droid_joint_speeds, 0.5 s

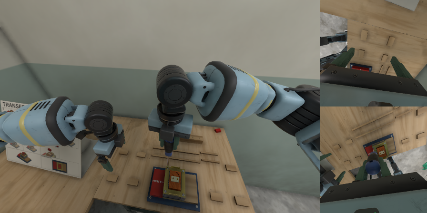R joints 115 18 -80 110 96 -100 -71, 396 -29 243, 0 -1 -100, -28 -96 1, 31. L joints 110 44 -93 118 85 -87 -24, 426 175 131, 0 1 -100, 99 -15 0, 106. Torso joints 440. Head 0 38. Camera 181 0 565, 79 0 -62, 0 -100 0

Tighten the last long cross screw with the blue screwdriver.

[-0.05, -0.01, 0.06, 0.00, -0.02, -0.06, -2.18, 1.00, 0.01, 0.00, 0.00, 0.00, 0.00, 0.00, 0.00, 0.03, -0.002, 0.00, 0.00]
